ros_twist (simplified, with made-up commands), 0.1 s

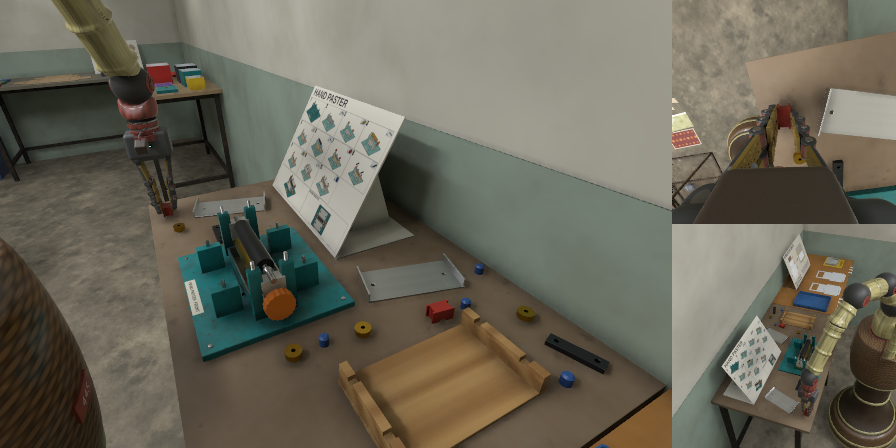R 288 560 38, 1 0 -100, 100 -4 1, 20. Base. Camera 388 -384 433, 30 82 -49, 93 -36 -3

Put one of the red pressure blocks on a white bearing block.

twist: {linear: {x: 0.029, y: -0.049, z: 0.156}, angular: {x: 0.01, y: 0.00, z: -0.58}}
gripper: {position: 0.010}
cmd_vel: {linear: {x: 0.000, y: 0.000}, angular: {z: 0.00}}
